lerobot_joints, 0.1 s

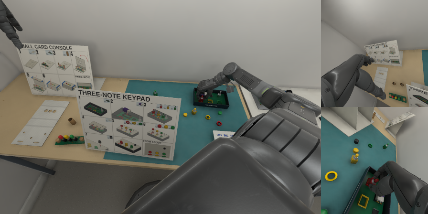R joints -6 65 3 70 105 -66 -78, 349 -553 35, 0 0 -100, 69 73 0, 6, tips 16 32 124, 16 60 125, 7 45 63, -10 43 56, -22 42 51. L joints 88 1 -33 65 27 -108 31, 602 59 467, 0 0 -100, -100 0 0, 96, tips 15 12 123, 21 -106 124, 4 -106 125, -13 -107 122, -28 -104 102. Torso joints 361. Base. Head -35 52. Camera 55 -46 644, 50 -35 -80, -57 -82 0
{"right_j1.pos": -6.1, "right_j2.pos": 65.2, "right_j3.pos": 2.6, "right_j4.pos": 70.0, "right_j5.pos": 104.8, "right_j6.pos": -66.1, "right_j7.pos": -78.2, "right_grip.pos": 6, "right_thumb_x.pos": 15.9, "right_thumb_y.pos": 31.6, "right_thumb_z.pos": 124.0, "right_index_x.pos": 16.1, "right_index_y.pos": 59.9, "right_index_z.pos": 125.1, "right_middle_x.pos": 6.8, "right_middle_y.pos": 45.0, "right_middle_z.pos": 63.0, "right_ring_x.pos": -10.3, "right_ring_y.pos": 42.5, "right_ring_z.pos": 56.2, "right_little_x.pos": -21.7, "right_little_y.pos": 41.6, "right_little_z.pos": 51.1, "left_j1.pos": 88.1, "left_j2.pos": 1.1, "left_j3.pos": -32.9, "left_j4.pos": 65.2, "left_j5.pos": 26.9, "left_j6.pos": -108.5, "left_j7.pos": 30.7, "left_grip.pos": 100, "left_thumb_x.pos": 15.1, "left_thumb_y.pos": 12.0, "left_thumb_z.pos": 123.1, "left_index_x.pos": 21.1, "left_index_y.pos": -105.7, "left_index_z.pos": 124.2, "left_middle_x.pos": 4.0, "left_middle_y.pos": -106.2, "left_middle_z.pos": 125.3, "left_ring_x.pos": -12.5, "left_ring_y.pos": -106.9, "left_ring_z.pos": 121.5, "left_little_x.pos": -28.1, "left_little_y.pos": -104.4, "left_little_z.pos": 102.2, "t1.pos": 361.4, "forward.pos": 0.0, "left.pos": 0.0, "turn_left.pos": 0.0, "pan.pos": -35.1, "tilt.pos": 52.3}

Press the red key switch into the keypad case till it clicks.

{"right_j1.pos": -5.3, "right_j2.pos": 64.5, "right_j3.pos": 1.9, "right_j4.pos": 69.0, "right_j5.pos": 104.4, "right_j6.pos": -66.1, "right_j7.pos": -78.9, "right_grip.pos": 0, "right_thumb_x.pos": 19.5, "right_thumb_y.pos": 61.1, "right_thumb_z.pos": 111.9, "right_index_x.pos": 20.9, "right_index_y.pos": 32.1, "right_index_z.pos": 111.2, "right_middle_x.pos": 6.8, "right_middle_y.pos": 44.6, "right_middle_z.pos": 63.2, "right_ring_x.pos": -10.6, "right_ring_y.pos": 42.5, "right_ring_z.pos": 55.9, "right_little_x.pos": -21.3, "right_little_y.pos": 41.6, "right_little_z.pos": 51.0, "left_j1.pos": 88.2, "left_j2.pos": 1.0, "left_j3.pos": -32.9, "left_j4.pos": 65.0, "left_j5.pos": 26.9, "left_j6.pos": -108.4, "left_j7.pos": 30.7, "left_grip.pos": 100, "left_thumb_x.pos": 15.1, "left_thumb_y.pos": 12.0, "left_thumb_z.pos": 123.1, "left_index_x.pos": 21.1, "left_index_y.pos": -105.7, "left_index_z.pos": 124.2, "left_middle_x.pos": 4.0, "left_middle_y.pos": -106.2, "left_middle_z.pos": 125.3, "left_ring_x.pos": -12.5, "left_ring_y.pos": -106.9, "left_ring_z.pos": 121.5, "left_little_x.pos": -28.1, "left_little_y.pos": -104.4, "left_little_z.pos": 102.2, "t1.pos": 361.3, "forward.pos": 0.0, "left.pos": -0.1, "turn_left.pos": 0.0, "pan.pos": -35.1, "tilt.pos": 52.3}
